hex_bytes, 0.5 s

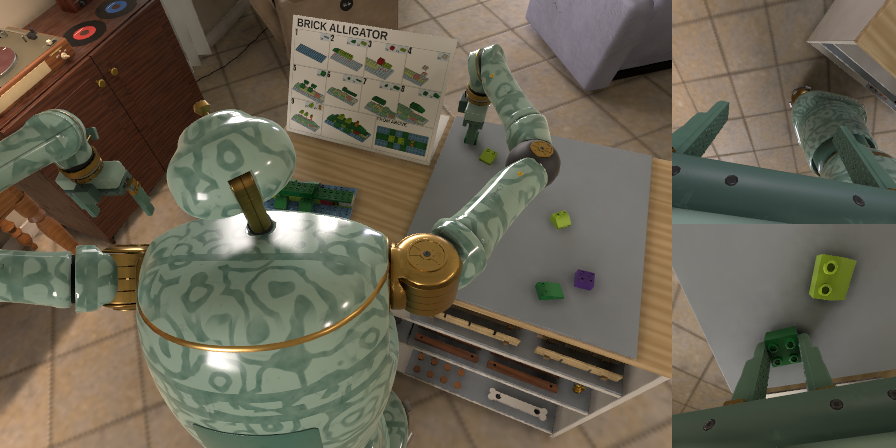R 267 828 825, -1 100 1, -38 0 -93, 30. L -512 661 523, 0 100 0, 100 0 -5, 110. Base. Camera 857, -9 82 56, 99 11 0

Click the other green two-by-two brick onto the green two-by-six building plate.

7DA9415CE7FF8017F4D08800800800800800800000800800800
